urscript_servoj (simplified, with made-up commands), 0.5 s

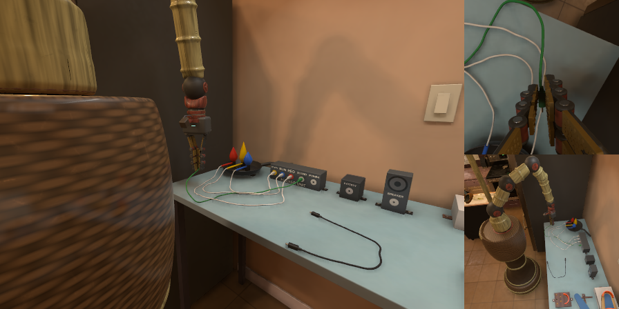R joints -16 42 18 107 0 12 2, 518 137 89, 1 0 -100, -25 97 0, 9. Torso joints 347. Base. Camera -72 -387 322, 82 52 -24, 54 -84 0
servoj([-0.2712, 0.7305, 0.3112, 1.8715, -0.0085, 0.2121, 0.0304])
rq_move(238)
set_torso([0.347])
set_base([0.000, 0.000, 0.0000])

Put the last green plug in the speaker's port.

servoj([-0.0545, 0.6659, 0.3691, 1.9784, -0.0081, 0.1199, -0.0937])
rq_move(255)
